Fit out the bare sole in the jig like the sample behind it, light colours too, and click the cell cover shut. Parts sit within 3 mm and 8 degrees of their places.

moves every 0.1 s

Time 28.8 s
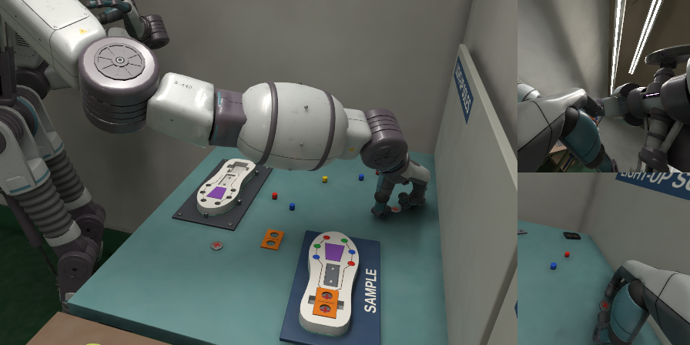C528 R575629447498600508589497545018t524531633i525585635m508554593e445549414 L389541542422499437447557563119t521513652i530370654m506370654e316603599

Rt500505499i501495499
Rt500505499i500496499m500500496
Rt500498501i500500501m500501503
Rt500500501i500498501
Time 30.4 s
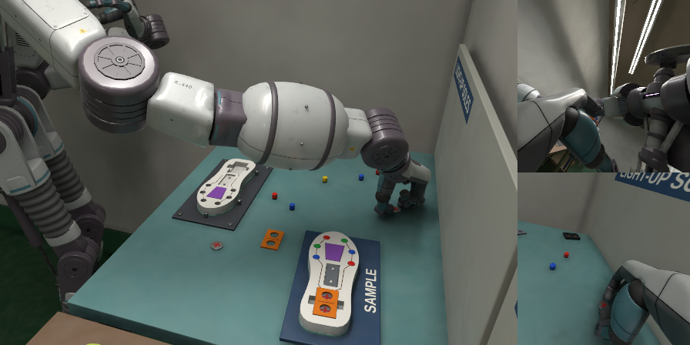C528 R575628447499600509589497545007t525537633i527575635m508554587e445549413 L389541542422499437448557563119t521513652i530370654m506370654e316603599

Rm500500496
R500499500
R500493501499500500500i501494498m500500496
R500484501
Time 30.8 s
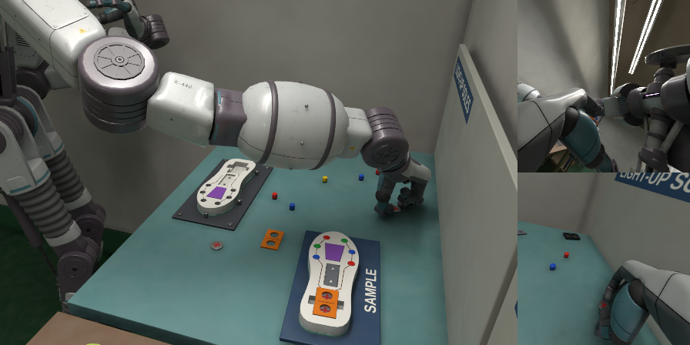C528 R575628447499600508589498545007t525537633i527575635m509554582e445548413 L389541542422499437447557563119t521513652i530370654m506370654e316603599

R501474505499499499500t500506498m500501497
R502469511
R505470522499498499500
R509475532498498500500
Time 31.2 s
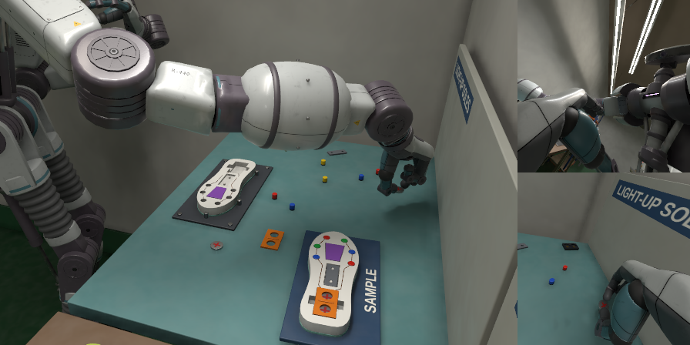C528 R576616451500600507588497547007t524537633i527575636m508555580e446545410 L389541542422499437448557563119t521513652i530370654m506370654e316603599

R512486545498497500500e517494519
R514494552498497499500e520496527
R515499556498498499500
R516498556498498498500
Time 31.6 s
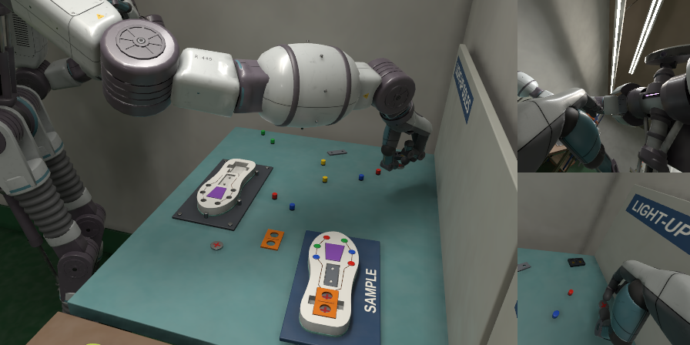C528 R582612471501600504587498550007t524537633i527575636m508555579e454543421 L389541542422499437448557563119t521513652i530370654m506370654e316603599

R514503556497498498500
R514507555497497498500
R514511553498497498500
R514517550498498498500
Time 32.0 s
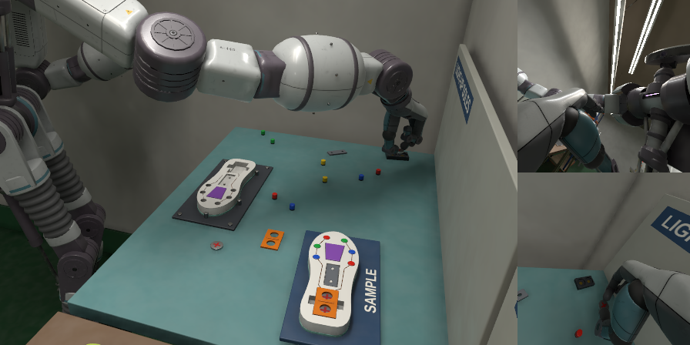C528 R588614493503600501585497553007t524538633i527575636m508555579e461543439 L389541542422499437448557563119t521513652i530370654m506370654e316603599

R511521542498498499500
R509519534498498498500
R506515523
R503513515
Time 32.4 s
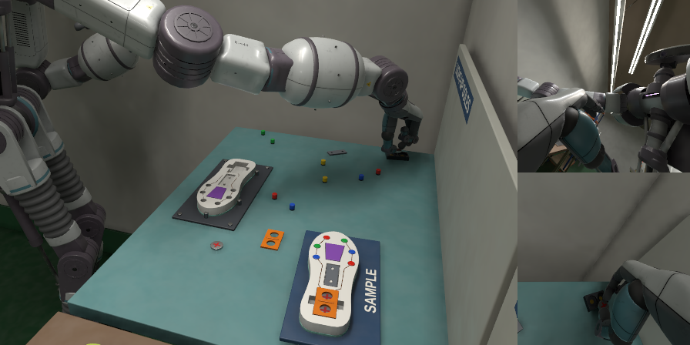C528 R592621507504600499583498555007t524538633i527575636m508555579e466543457 L389541542422499437448557563119t521513652i530370654m506370654e316603599

R502507507
hold
hold
hold
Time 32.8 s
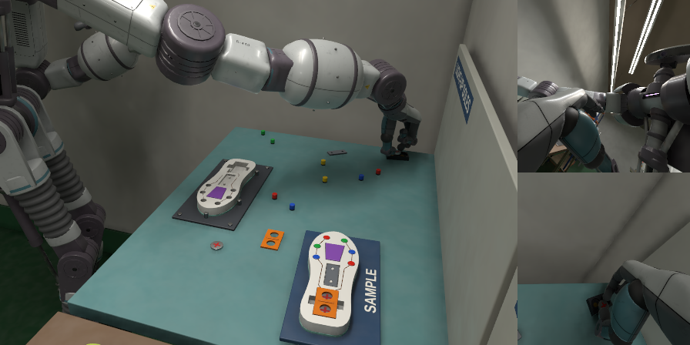C528 R593624510504600498583497555007t524538633i527575636m508555579e466543460 L389541542422499437448557563119t521513652i530370654m506370654e316603599

R499501503
R498502505
R497503507
R497503506
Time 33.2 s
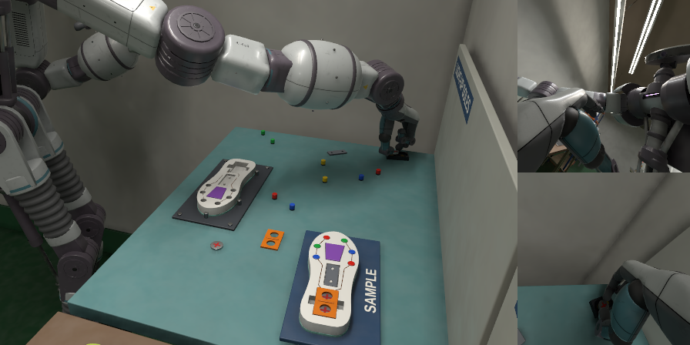C528 R592625512504600498583497555007t524538633i527575636m508555579e466544460 L389541542422499437447557563119t521513652i530370654m506370654e316603599

R498502504
R499502501
R500502500
R500503500500501500500
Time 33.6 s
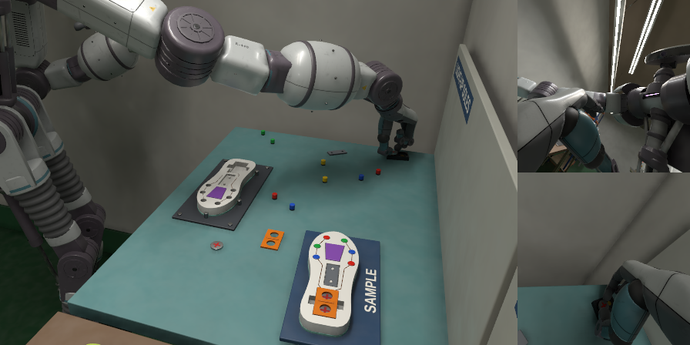C528 R592626513505600498583497555007t524538633i527575636m508555579e466544461 L389541542422499437448557563119t521513652i530370654m506370654e316603599

R499502501
hold
R499500501
R499500501
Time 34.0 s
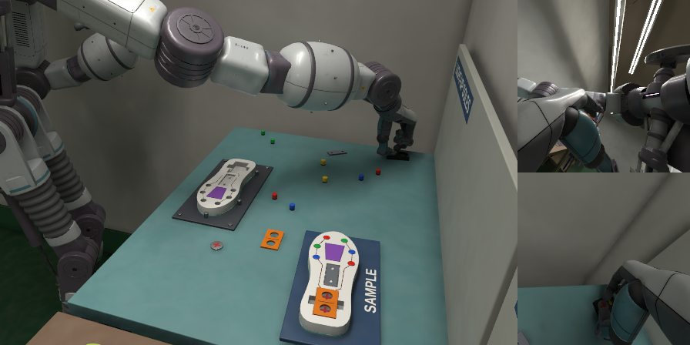C528 R592626513505600498584497555007t524538633i527575636m508555579e465545461 L389541542422499437448557563119t521513652i530370654m506370654e316603599

R499501501
hold
hold
Rt501504499i501496498m500501499
Rt500501499i500498499m500500499
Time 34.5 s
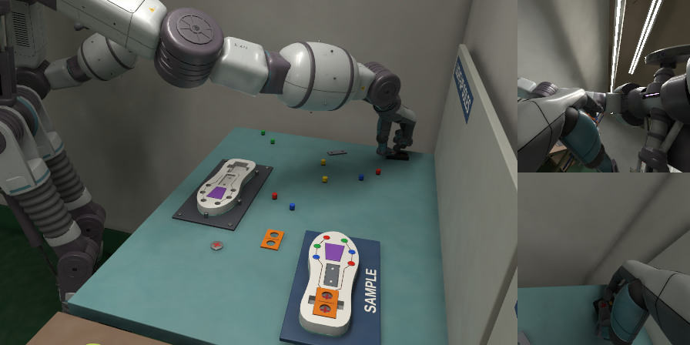C528 R591626513505600498584497555007t524538633i527575636m508555579e465545461 L389541542422499437448557563119t521513652i530370654m506370654e316603599

Rt500499500i500501500m500499500
Rm500499501
Rt500499500i500502500
Rt500498500i500502500
Rt500498500i499503500
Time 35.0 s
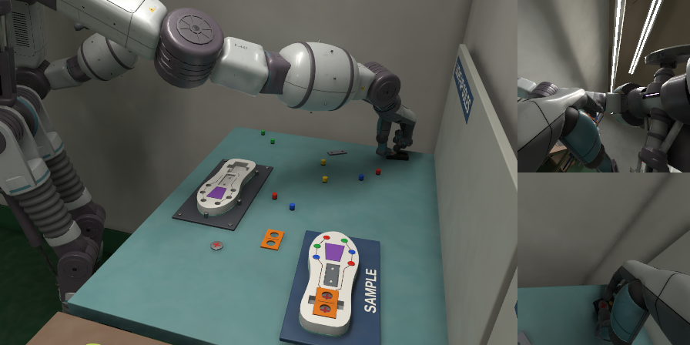C528 R591626513505600498584497555009t524536633i527576635m509555580e465545461 L389541542422499437447557563119t521513652i530370654m506370654e316603599

Rt500499500
Ri499502500
R500497500t500501500
R500495500i500499500m500500513
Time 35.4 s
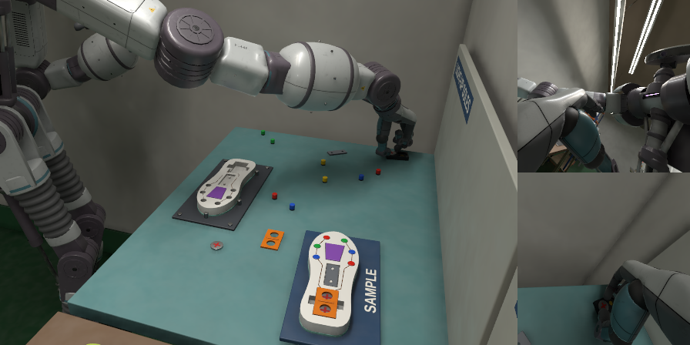C528 R591626513505600498584497555011t524535633i526579635m509555580e465545460 L389541542422499437447557563119t521513652i530370654m506370654e316603599

Rt500505500i500495500
R500499500
Rt500504500i500495500
Rt500503500i500495500m500500501
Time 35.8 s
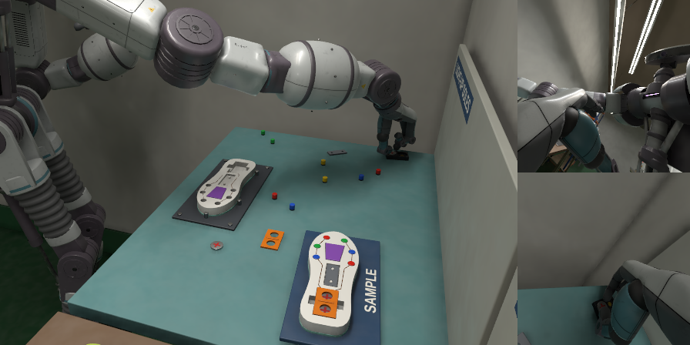C528 R591625513505600498584497555004t524540633i527574635m509555592e465545460 L389541542422499437447557563119t521513652i530370654m506370654e316603599

Ri501495500
Rt500503500i501495500
Rt500504500i501495500
Rt500504500i500495500
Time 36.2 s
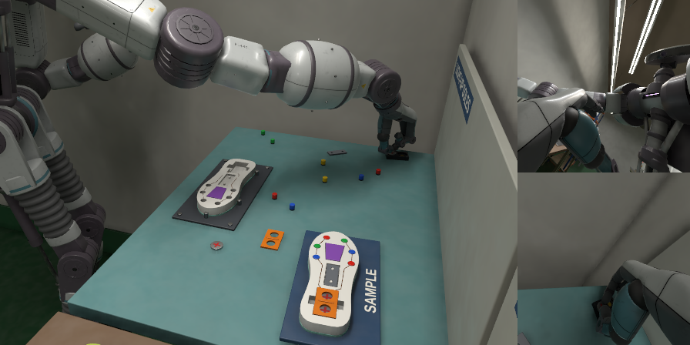C528 R591625513505600498584497555000t524543633i528568636m509554593e465545460 L389541542422499437448557563119t521513652i530370654m506370654e316603599

Rt500504500i500497500
Rt500504500
R500504500t500504500
R500508500t500505500
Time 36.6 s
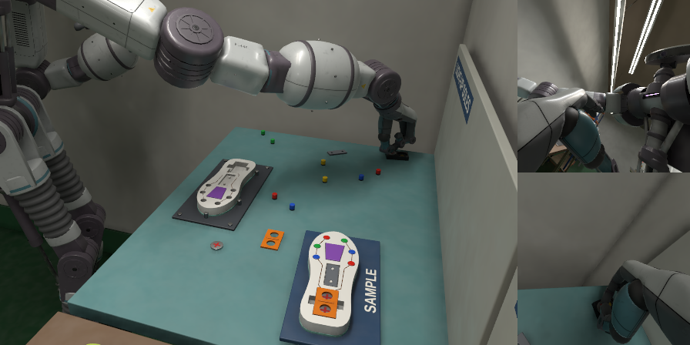C528 R591625513505600498584497555000t524547633i528565636m509554593e465545460 L389541542422499437448557563119t521513652i530370654m506370654e316603599

R500510500t500501499i500498499
R500509500t501504497i501494497m500500498
Rt502509495i502490495m500499496
R499509499t503513494i503488493
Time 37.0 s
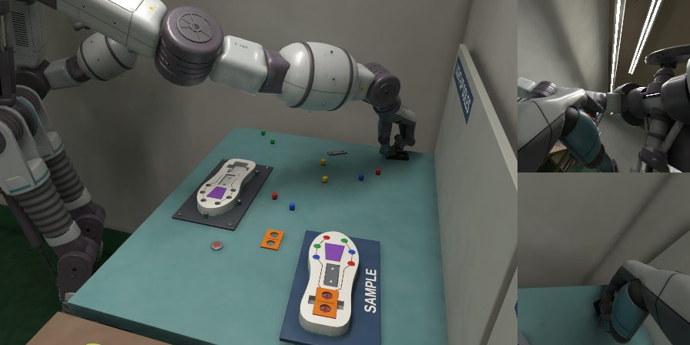C528 R591626513505600499584497555000t524549632i528564634m509554591e465545462 L389541542422499437448557563119t521513652i530370654m506370654e316603599

Rm500500496
Rm500500496
R500507499m500500496
Rm500500496
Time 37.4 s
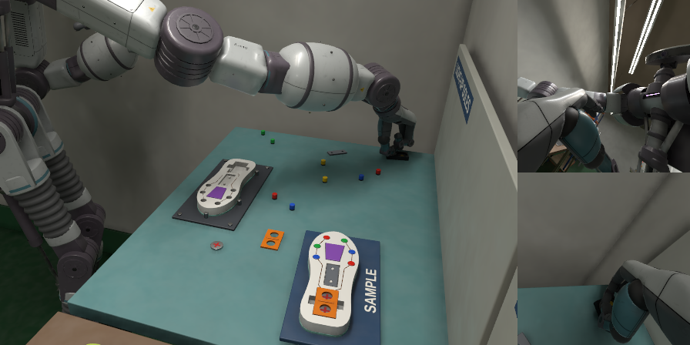C528 R591627514505600499584497555000t524549632i528563633m509554586e465545462 L389542542422499437447557563119t521513652i530370654m506370654e316603599

R500506499t502512495
R500500499t502505497i501497498m500500501e501498493
R499492498499502500500t501492502i499511501m500500506e500496487
R498479496499504500500t500483503i497521502e498496477
